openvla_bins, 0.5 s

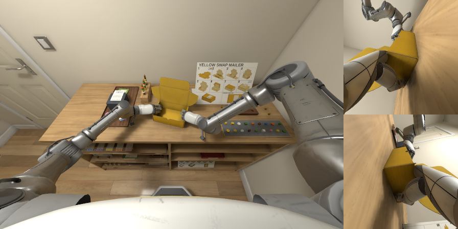R 101 12 809, -6 -16 99, -93 -36 -11, 7, tips 17 38 134, 25 60 135, 7 63 136, -11 68 131. L -104 -30 842, 46 -8 89, -88 10 46, 9, tips 17 -38 134, 24 -61 134, 7 -65 135, -11 -72 133. Base. Head 0 52. Camera 667, 0 -62 -79

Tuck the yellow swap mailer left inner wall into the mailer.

127 126 122 125 126 128 28 127 121 130 128 132 129 128 131 129 128 132 128 127 128 129 133 113 145 27 128 132 129 128 128 128 128 126 128 128 125 129 128 128 128 128 128
